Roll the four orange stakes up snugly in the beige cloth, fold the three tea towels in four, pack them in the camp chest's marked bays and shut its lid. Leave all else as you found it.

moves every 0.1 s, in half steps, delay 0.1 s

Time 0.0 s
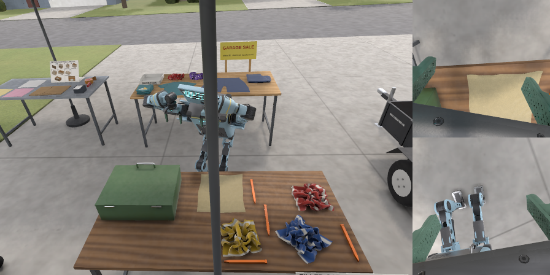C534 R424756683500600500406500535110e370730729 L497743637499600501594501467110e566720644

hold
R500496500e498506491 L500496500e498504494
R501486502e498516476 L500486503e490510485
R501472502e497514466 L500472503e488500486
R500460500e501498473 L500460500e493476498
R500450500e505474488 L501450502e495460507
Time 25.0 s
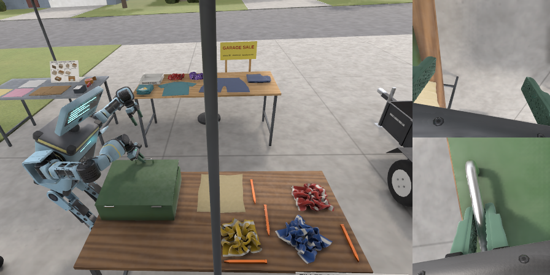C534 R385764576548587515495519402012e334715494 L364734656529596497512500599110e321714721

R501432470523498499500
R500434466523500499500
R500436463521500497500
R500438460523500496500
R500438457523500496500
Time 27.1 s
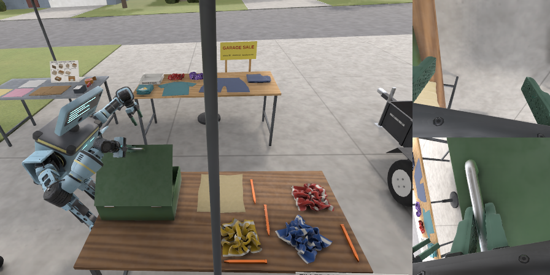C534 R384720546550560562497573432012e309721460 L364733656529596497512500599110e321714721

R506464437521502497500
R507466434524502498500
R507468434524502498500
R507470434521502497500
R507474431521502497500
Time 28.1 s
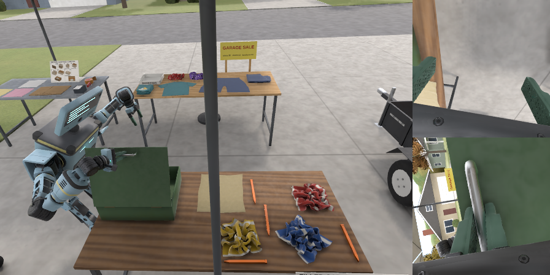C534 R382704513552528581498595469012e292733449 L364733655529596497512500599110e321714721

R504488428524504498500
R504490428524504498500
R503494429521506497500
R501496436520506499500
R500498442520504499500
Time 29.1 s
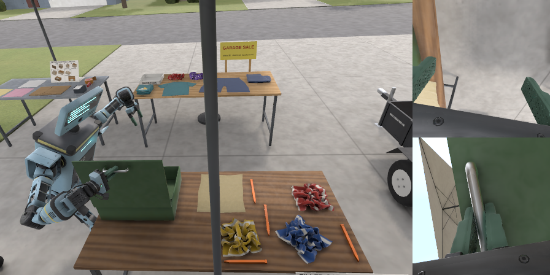C534 R380703485555499584500600501012e283741447 L364733655529596497512500599110e321714721

hold
R502494496502500499500
R502494493504498499500
R504492489506496498500
R505492488506494498500
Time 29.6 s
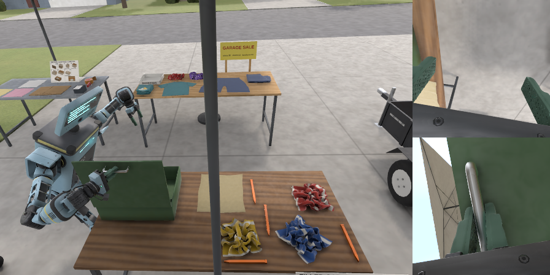C534 R380703484554498584500600503012e284741447 L364733655529596497512500599110e321714721

R500500503500500500500
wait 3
R498500501500500500500
hold
hold
R497502497
R498502491503500500500
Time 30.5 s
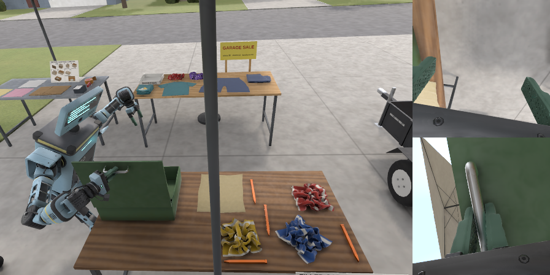C534 R381703484554498584500600503012e284741447 L364734655529596497512500599110e321714721

R498502489504500499500
R497502487504500499500
R498502489503500500500
R497502490503500500500
R497502490504500499500
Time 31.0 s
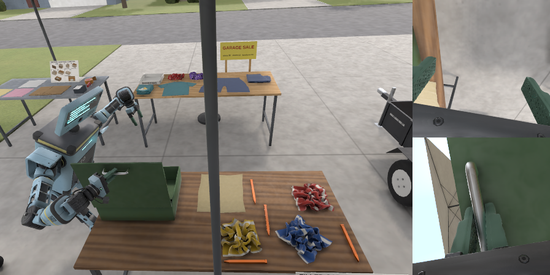C534 R380704481554495584500600506012e284742447 L364734655529596497512500599110e321714721

R498504489504500499500
R497504487504500499500
R498504489503500500500
R497504490503500500500
R497504490503500500500
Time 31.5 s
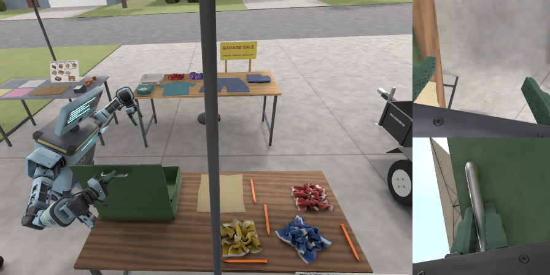C534 R380704478554491584501600510012e283743447 L364734655529596497512500599110e321714721

R497504490503500500500
R498504489503500500500
R498504489504500499500
R498504489504500499500
R497504490503500500500
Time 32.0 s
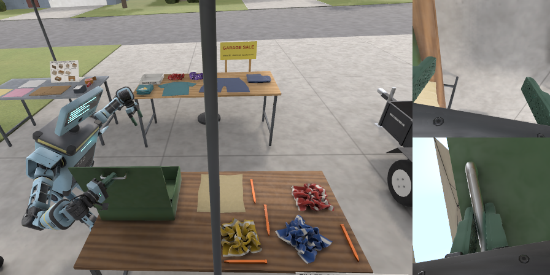C534 R380705475554488583501599514012e283744447 L364734655529596497512500599110e321714721

R497504490503500500500
R497504490503500500500
R498504489503500500500
R498504489504500499500
R497504490504500499500
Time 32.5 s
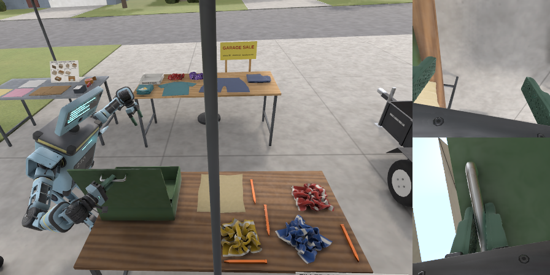C534 R380706472554485583501599517012e283745447 L364734655529596497512500599110e321714721

R500500500500500500500
hold
hold
hold
hold
hold
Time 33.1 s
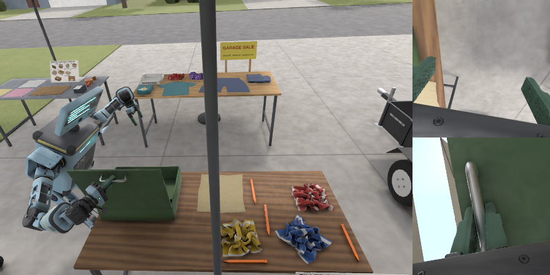C534 R380706472554485583501598518012e283745447 L364734655529596497512500599110e321714721

R497502500498500501538
hold
R498502501500500500500
R500500500
hold
hold
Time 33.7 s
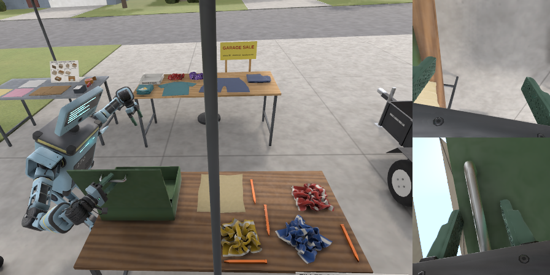C534 R380706472554485583501598518050e283745447 L364733655529596497512500599110e321714721

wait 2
R499500498
R491502487
R482506470
R468510451
R456512443498500501500
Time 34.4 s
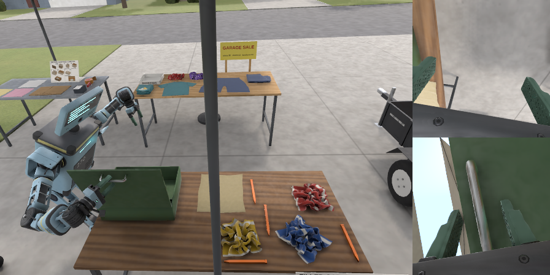C534 R377707468554485583501598518050e281745447 L364734655529596497512500599110e321714721

R447514456489500502500
R439514478479498503500
R434514493473498505500
R432512500471498506500
R432512503471498506500
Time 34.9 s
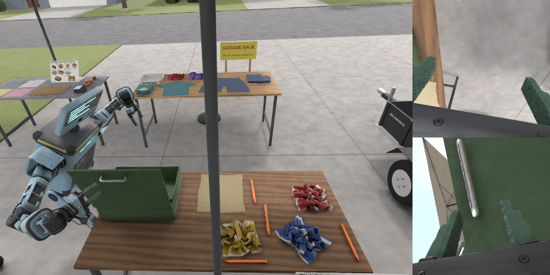C534 R359711460554503584497600499050e265739443 L364733655529596497512500599110e321714721

R433514502471498506500
R432514500471498506500
R432514500470498505500
R432514500470498505500e434444509
R432514500470498508500e436450515
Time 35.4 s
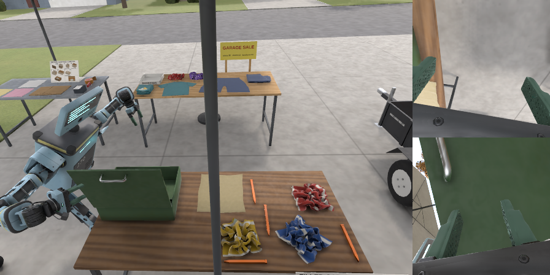C534 R341714460552529581492596472050e245724444 L364734655529596497512500599110e321714721

R433512499471498506500e438450519
R435514501471498506500
R440514504471496506500e447470521
R446512507470496508500e459486517
R454512511470498508500e466496513
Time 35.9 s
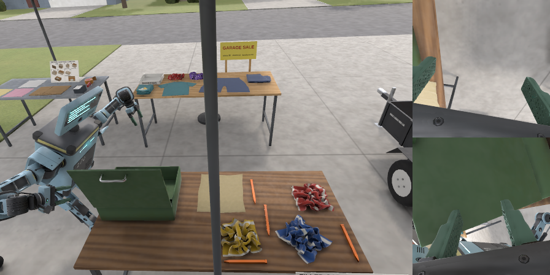C534 R324718461548553570487583447050e230714449 L364733655529596497512500599110e321714721

R461512515471498506500e472502511
R469514519470498505500e478506508
R473514521470498505500e484506506
R477512522471498506500e487500506
R478512524471498506500
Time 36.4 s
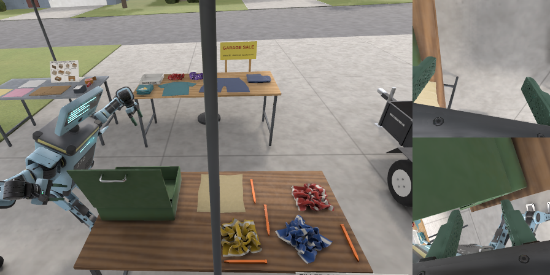C534 R316721466544571555484567427050e225715452 L364733655529596497512500599110e321714721

R480514525471498506500
R480512525471498506500
R480512525471498506500
R478510524471498506500
R480510523471498506500
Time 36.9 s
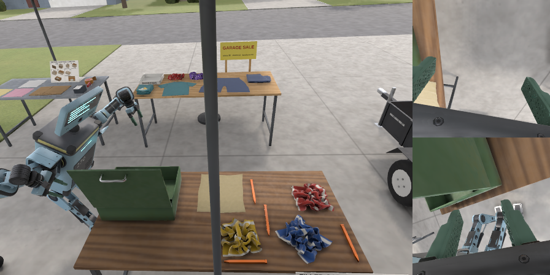C534 R310725473538587532481541411050e220711455 L364733655529596497512500599110e321714721

R480512523471498506500
R480510523470498505500
R478510524470498505500
R478510524471498506500e493474514
R480508523474498507500
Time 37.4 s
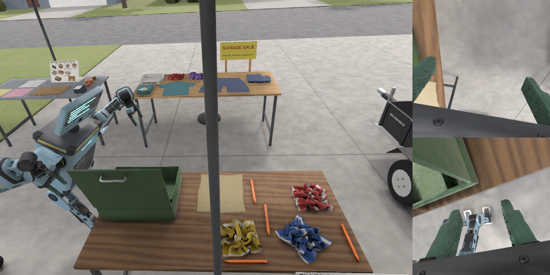C534 R304728480532595506481513403050e218706458 L364734655529596497512500599110e321714721

R484506519478498505500
R488506513484498503500
R492504507491500502500
R497500503497500500500
hold
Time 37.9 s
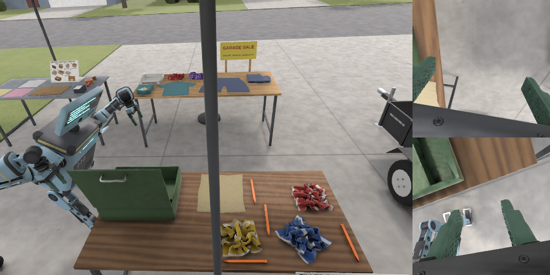C534 R301729483529595494482499402050e218702460 L364733655529596497512500599110e321714721

hold
hold
B500501498
B499503495
B498506492
B497509488
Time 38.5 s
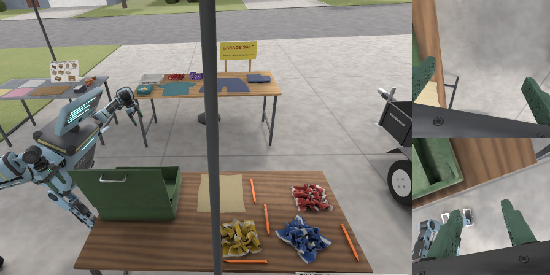C534 R300729483529595494481500402050e216702461 L365733655529596496513500599110e323714721

B496511484
B496513480
B495515477
B494518473
B493520470
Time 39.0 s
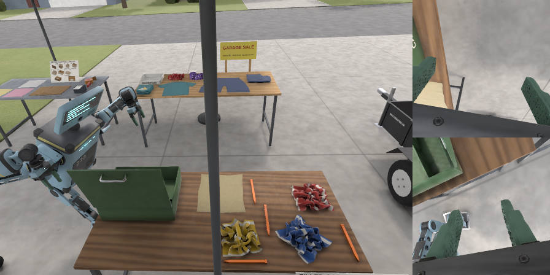C534 R292729487529595492474500403050e208702469 L368733654528596495520500598110e330714723

B493523467
B493525464
B492526461
B491528458
B491530455
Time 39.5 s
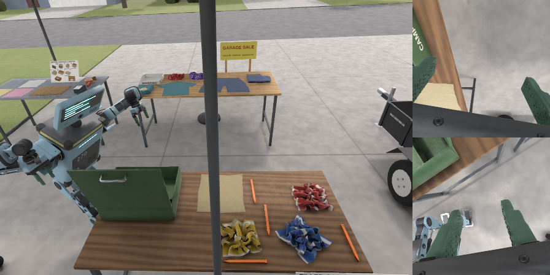C534 R276729497528595488461500408050e191703490 L374734652527596491533500594110e345714725

B491532453
B490534450
B489535448
B489536447
B489537446
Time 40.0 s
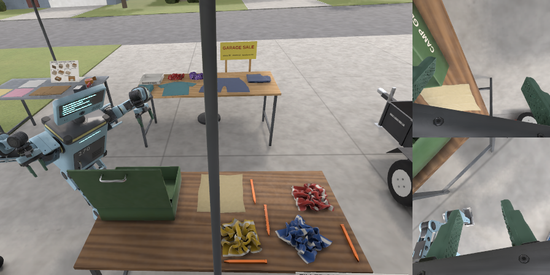C534 R255729516525595483443500418050e169703529 L383733648525596485551500586110e371714725

B489538444
B489539442
B489540441
B489541440
B488541440
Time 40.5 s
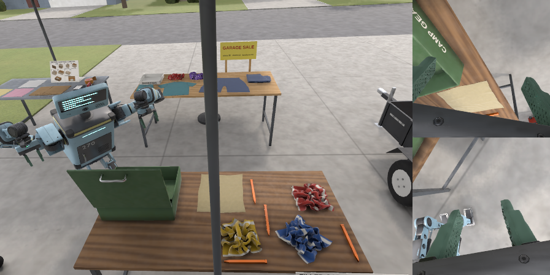C534 R238729540520595478427500432050e157703571 L391733640521596480569500572110e397714718

B488541440
B488541440
B489541439
B489540440
B488540441
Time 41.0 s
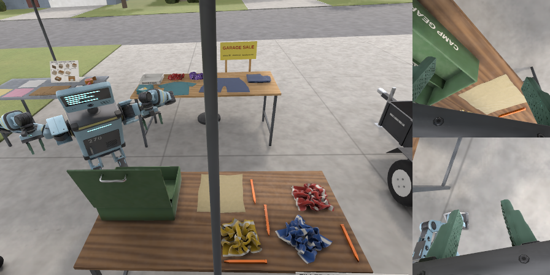C534 R226729568515595474413500450050e154703617 L398733631516596476584500555110e421714706

B488539442
B489539442
B489538444
B489537446
B490535448
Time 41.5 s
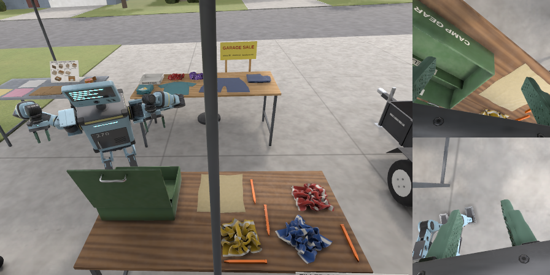C534 R221729597509595471405500470050e161703660 L402734621510596473593500536110e441714689

B490534449
B490533452
B491531454
B491529456
B491527459
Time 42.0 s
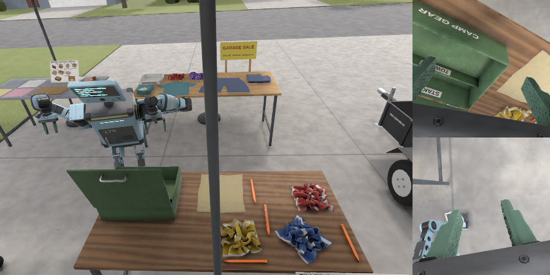C534 R221728621503595470401500488050e174703694 L404734612505596472598500518110e454714672

R499502498 B492526462
B493524465
B493522468
B494519471
B495517475
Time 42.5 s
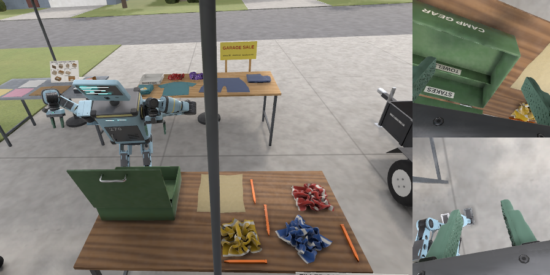C534 R224729638499595470400500501050e187703717 L405734606502596471600500505110e462714659

B495514479
B496512482
B497510485
B498507489
B498505493
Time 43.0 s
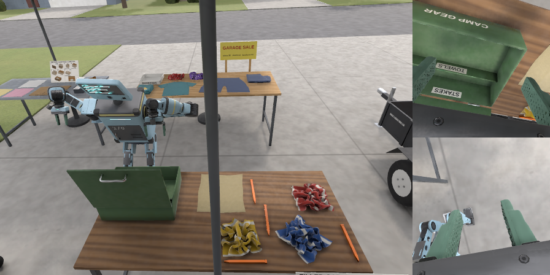C534 R226729647497595470400500507050e194702727 L405734603500596471600500499110e465714652

hold
hold
hold
hold
hold
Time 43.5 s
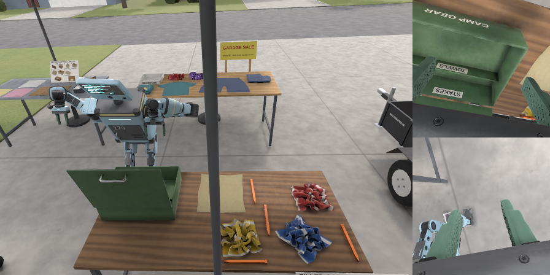C534 R226729647497595470400500508050e195702728 L404734602500596471600500498110e465714651

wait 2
B500501500
B501503500
B501505500
B501506500
B501508500
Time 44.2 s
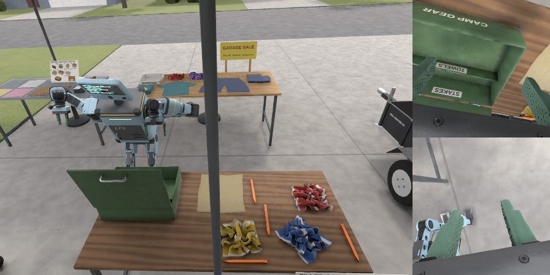C534 R228729647497595470400500508050e196702728 L406734602500596471600500498110e467714651

B502510501
B502512501
B503513501
B503515500
B503517500
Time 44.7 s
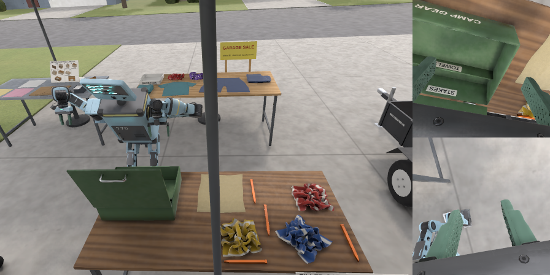C534 R234729645497595470400500508050e201702726 L412733601500596471600500499110e472714650

B503518500
B504520501
B504521501
B504523501
B505524501
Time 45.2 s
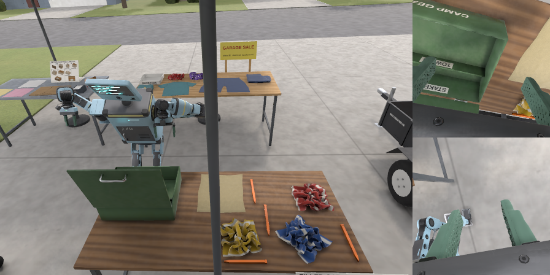C534 R246729642498595470400500507050e214702722 L424733598500596471600500499110e485714647

B505526501
B505527501
B505528501
B506529501
B506531501
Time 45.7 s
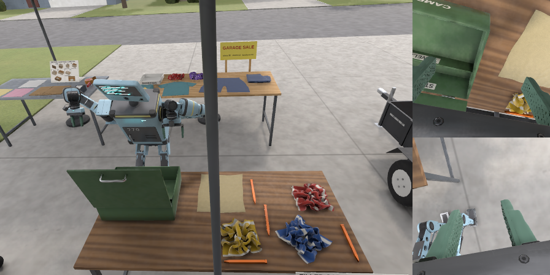C534 R261729638498595470400500507050e228702718 L439733594500596471600500499110e500714644

B506532501
B506533501
B506534501
B507535501
B507536501
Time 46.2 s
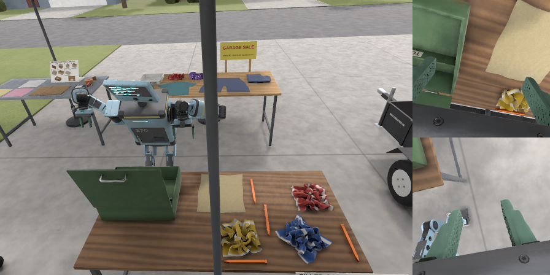C534 R279729633498595470400500507050e246702713 L457733590500596471600500500110e518714639

B507537502
B507538502
B507538501
B507539501
B507539501
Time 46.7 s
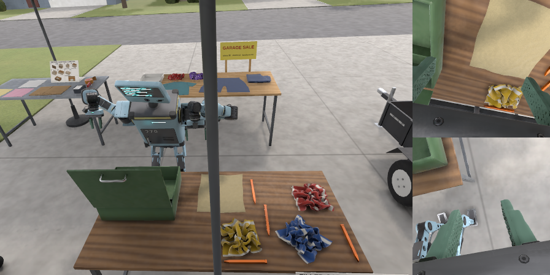C534 R298729627498595470400500506050e262702708 L476733586500596471600500500110e534714636

B507540501
B508540502
B508541502
B508541501
B508541501
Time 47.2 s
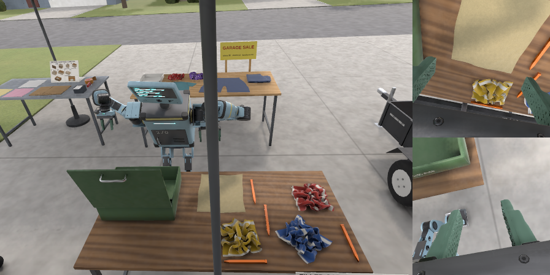C534 R322729621498595470400500506050e288702701 L501734580500596471600500501110e560714630

B507541502
B507541502
B508541501
B508541501
B508540501
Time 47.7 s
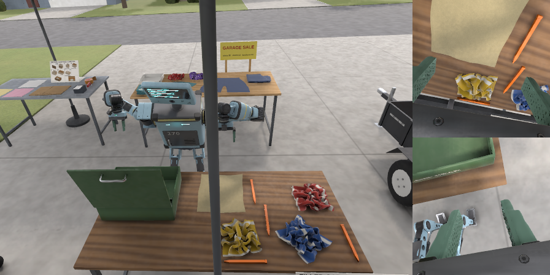C534 R344729615498595470400500505050e310702695 L523733575500596471600500501110e583714626

B508540502
B507540502
B507540501
B507539501
B507538501
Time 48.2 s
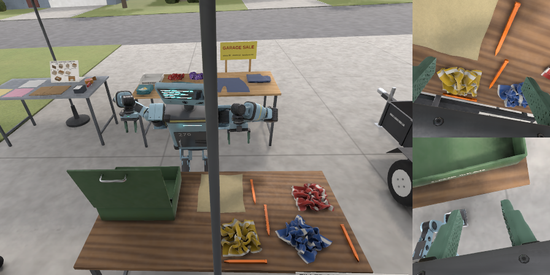C534 R366729609498595470400500504050e332702689 L546734571501596471600500502110e605714622

B507538501
B507537501
B507536502
B507535502
B507534501
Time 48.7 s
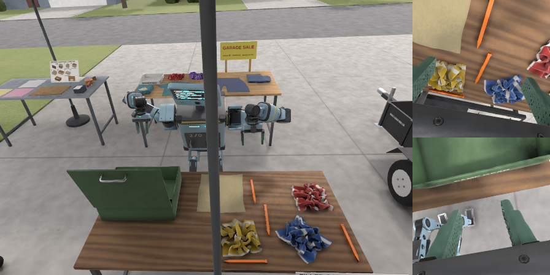C534 R384729605498595470400500504050e348702685 L564734567501596471600500502110e621714618

B506534501
B506533501
B506531501
B506530501
B505529501
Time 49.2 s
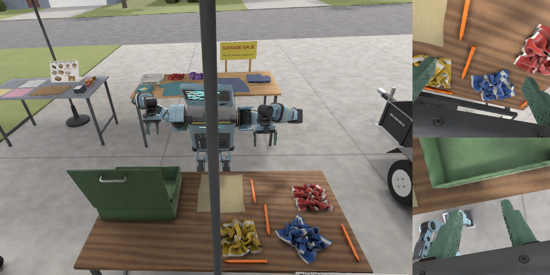C534 R404729600499595470400500504050e369702679 L584734563501596471600500503110e642714614

B505527501
B505526501
B505525501
B504523501
B504521501
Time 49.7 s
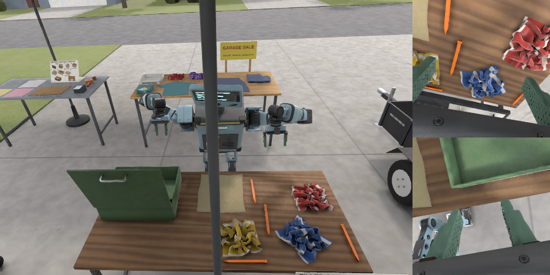C534 R418729596499595470400500503050e382702676 L598734560501596471600500503110e656714612

B504520501
B504519500
B503517500
B503516500
B502514501
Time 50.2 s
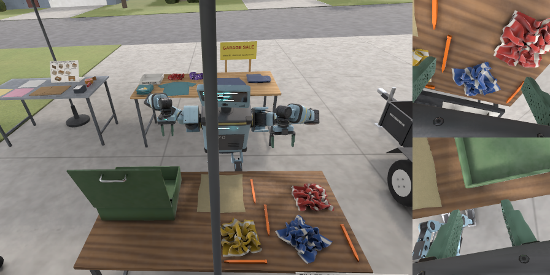C534 R428729594499595470400500503050e392702673 L608734558501596471600500503110e666714610

B502512501
B502510501
B502509500
B501507500
B501505500
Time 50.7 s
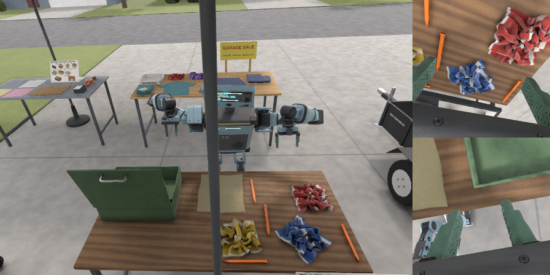C534 R433729593499595470400500503050e398702672 L613734557501596471600500503110e672714609

B501503500
hold
hold
hold
hold
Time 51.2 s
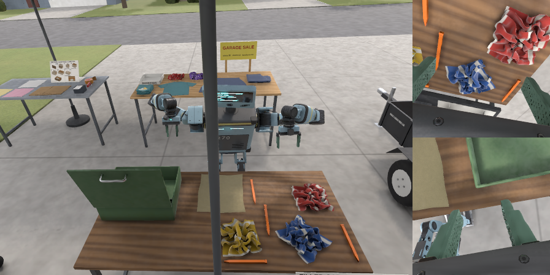C534 R434729593499595470400500503050e398702672 L614733557501596471600500503110e672714609

hold
L494512490500500500460
L486526475502502499460
L477542461503502500460
L472552452503502500460
L471558448504504499471
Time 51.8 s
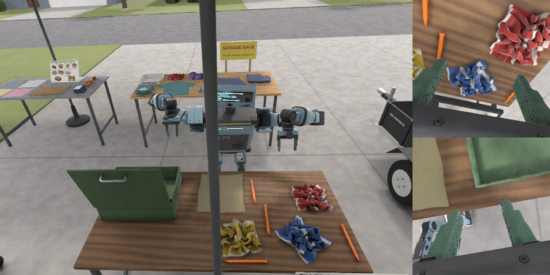C534 R434729593499595470400500503050e398702672 L610740551501596472600500502072e670715603

L470558447
L469558448503502500500
L469556448503504500500e474502457
L470556447503504500500
L471556448503502500500
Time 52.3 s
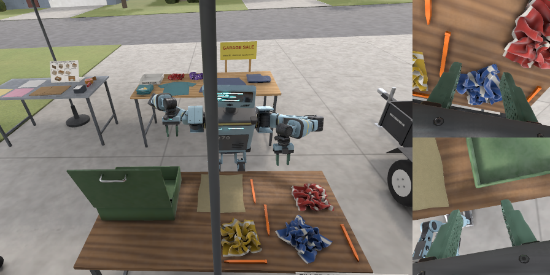C534 R434729593499595470400500503050e398702672 L602756536501597476600499499050e663717591

L470558449503502500500
L469556448503504500500
L470554447503504500500
L471556448503502500500
L470556449503504500500
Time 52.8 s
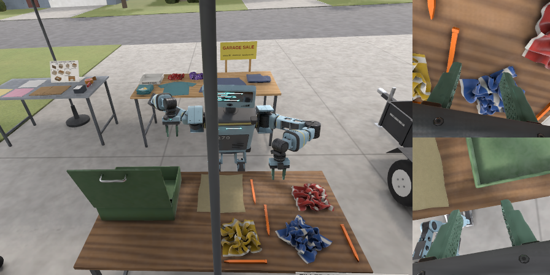C534 R434729593499595470400500503050e398702672 L594771522500598480600500497050e654722578

L469556448502504499500
L469556448502502499500
L470556447503502500500e452518462
L471556448503504500500
L470556449503504500500
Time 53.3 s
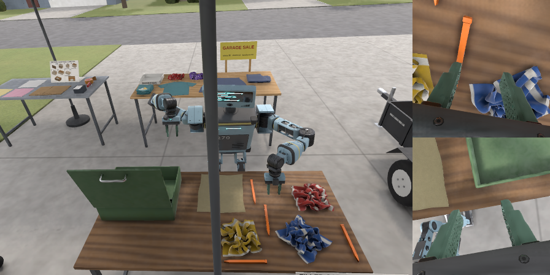C534 R434729593499595470400500503050e398702672 L585786508500599483600499494050e641728567

L470556449503504500500
L470552449503502500500
L475544458502502499500
L482530470
L493514485500500500500
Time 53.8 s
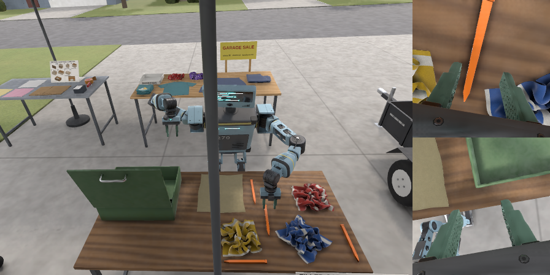C534 R434729593499595470400500503050e398702672 L578800495500599486600499491050e626735560

L499504496
L500500500
hold
L500502500
L500510497
L499520493
